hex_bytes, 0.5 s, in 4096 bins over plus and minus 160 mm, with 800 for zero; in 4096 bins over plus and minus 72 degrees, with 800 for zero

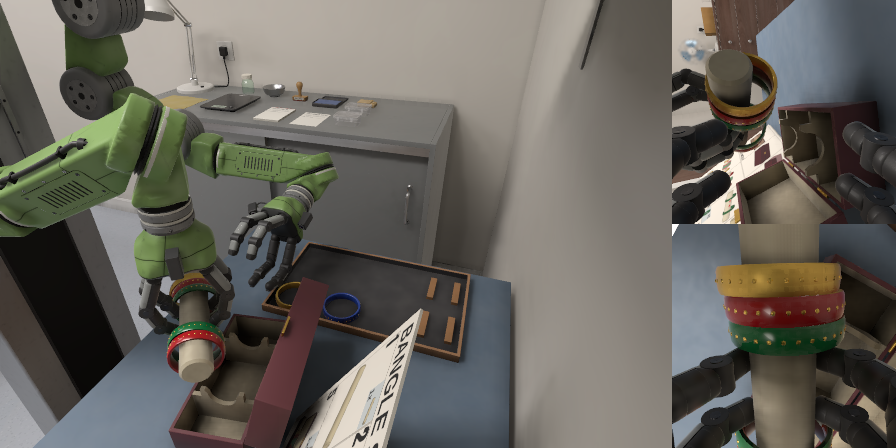R -201 396 403, 0 100 0, 95 0 31, 32, tips 18 -24 146, 18 24 145, -18 24 145, -18 -24 146. L -146 421 541, -40 30 -87, 20 95 24, 71, tips 19 44 147, 18 -43 147, -18 -43 147, -18 43 147. Base. Camera 536, -1 53 85, 100 1 0

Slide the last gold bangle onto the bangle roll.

7FF7FE7FC7FC7FD1FADCC8008008008008008008008008008008008007DB8AD7C85F58C18AD6E3800800800800800800800800800800800800800800800
